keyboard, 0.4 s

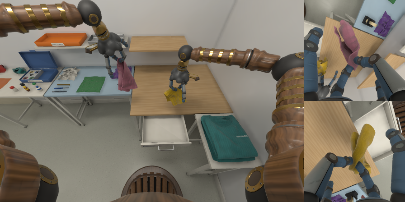R 185 608 582, 0 100 -1, -96 0 -28, 3, tips 0 -15 175, 115 0 177, 7 8 171, -116 0 177. L -203 397 630, 12 93 36, -94 -1 35, 0, tips 0 11 176, 116 0 177, 1 -9 175, -115 0 177. Base. Head 0 52. Camera 1660, 0 79 61, 100 0 0

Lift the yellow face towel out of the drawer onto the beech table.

R> d3 f1 w28 e13 x3
